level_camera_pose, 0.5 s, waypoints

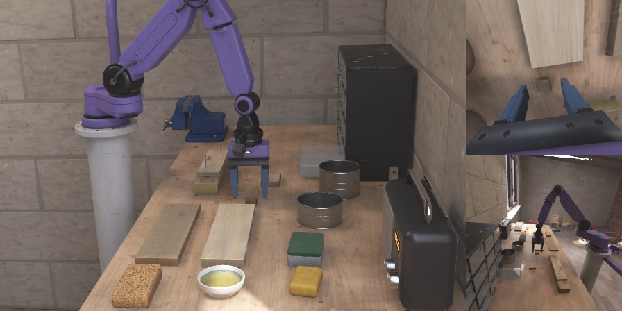R 20 531 1386, 0 100 0, -100 0 8, 60. Camera 565, -1 30 95, 100 4 0
R505633596500600500400500508060

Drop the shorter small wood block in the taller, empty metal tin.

R505637596500600500400500508026
